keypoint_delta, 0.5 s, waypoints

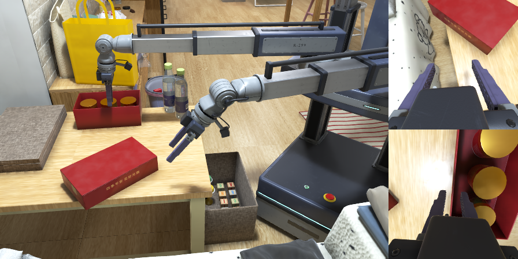R -347 642 1158, -7 100 -1, -11 0 99, 26. L -69 594 765, -60 80 -2, 3 4 100, 66. Camera 770, 0 56 83, 100 0 0

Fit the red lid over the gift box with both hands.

R482498418484495474485502491 L488500520
